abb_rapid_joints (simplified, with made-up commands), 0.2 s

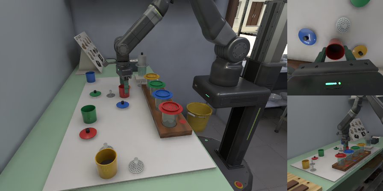R joints -1 52 82 0 46 -14, 594 -55 53, 0 0 -100, 26 -97 0, 56. Torso joints 481. Base. Camera 620 716 409, -15 -87 -46, -99 16 1
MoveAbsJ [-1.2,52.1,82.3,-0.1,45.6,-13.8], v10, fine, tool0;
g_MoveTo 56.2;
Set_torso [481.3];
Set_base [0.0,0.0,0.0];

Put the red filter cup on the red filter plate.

MoveAbsJ [-1.5,49.1,82.3,-0.1,48.6,-13.5], v60, fine, tool0;
g_MoveTo 46.2;
